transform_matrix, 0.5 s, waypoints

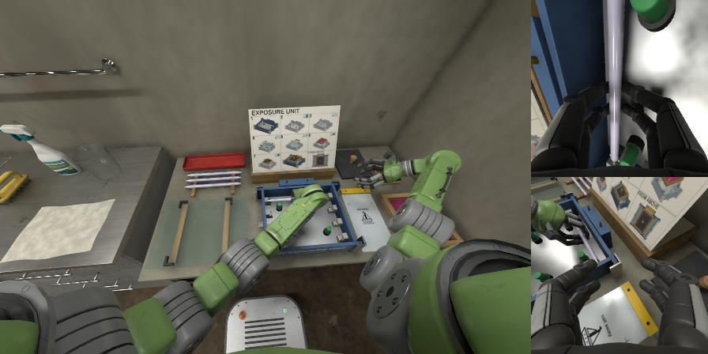R 565 -457 170, 38 66 -64, 86 -50 0, 62, tips 18 -39 146, 18 39 147, -18 39 147, -18 -39 147. L 547 -197 30, 50 0 -87, -87 0 -50, 7, tips 18 10 146, 18 -13 148, -18 -14 148, -18 11 147. Base. Camera 111 -10 764, 63 -5 -78, -8 -100 0
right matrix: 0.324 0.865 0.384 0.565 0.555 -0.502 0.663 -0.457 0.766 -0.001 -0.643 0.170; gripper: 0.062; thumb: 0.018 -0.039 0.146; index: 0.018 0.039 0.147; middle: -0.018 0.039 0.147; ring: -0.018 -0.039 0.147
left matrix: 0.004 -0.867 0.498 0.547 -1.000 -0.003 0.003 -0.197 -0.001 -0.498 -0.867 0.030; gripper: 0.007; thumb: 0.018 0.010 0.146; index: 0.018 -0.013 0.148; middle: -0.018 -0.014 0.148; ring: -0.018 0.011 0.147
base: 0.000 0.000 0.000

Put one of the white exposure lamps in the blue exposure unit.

right matrix: 0.323 0.865 0.384 0.565 0.555 -0.502 0.663 -0.457 0.766 -0.001 -0.643 0.170; thumb: 0.018 -0.038 0.146; index: 0.018 0.039 0.146
left matrix: 0.003 -0.862 0.507 0.553 -1.000 -0.002 0.003 -0.199 -0.001 -0.507 -0.862 0.032; gripper: 0.029; thumb: 0.019 0.027 0.147; index: 0.018 -0.019 0.145; middle: -0.018 -0.018 0.146; ring: -0.018 0.023 0.147
